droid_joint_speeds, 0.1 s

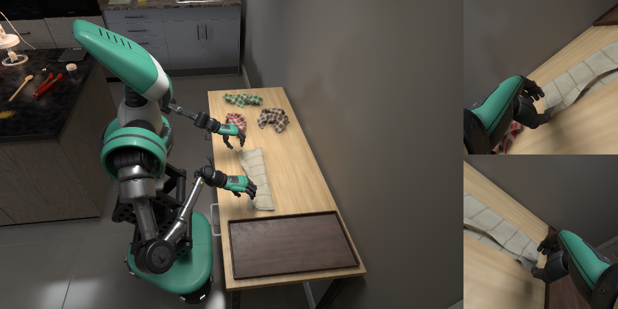R joints 13 57 -45 142 -4 -75 69, 393 -150 941, 30 0 -95, 95 -1 30, 36, tips 15 21 124, 21 72 125, 4 72 125, -12 72 122, -28 75 109. L joints 1 45 -34 142 -8 -75 57, 391 142 941, 30 -1 -95, -95 -1 -30, 36, tips 15 -21 124, 21 -72 126, 4 -72 125, -13 -73 122, -27 -75 109. Torso joints 318. Base. Camera 268 -848 1863, 7 71 -70, 99 -10 0

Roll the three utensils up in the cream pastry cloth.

[0.07, 0.05, 0.12, 0.04, 0.31, -0.08, -0.08, 0.62, 0.000, 0.000, 0.000, 0.000, 0.000, 0.000, 0.000, 0.000, 0.000, 0.000, 0.000, 0.000, 0.000, 0.000, 0.000, 0.10, 0.05, 0.13, 0.04, 0.33, -0.12, -0.13, 0.63, 0.000, 0.000, 0.000, 0.000, 0.000, 0.000, 0.000, 0.000, 0.000, 0.000, 0.000, 0.000, 0.000, 0.000, 0.000, 0.000, 0.000, 0.000, 0.00]
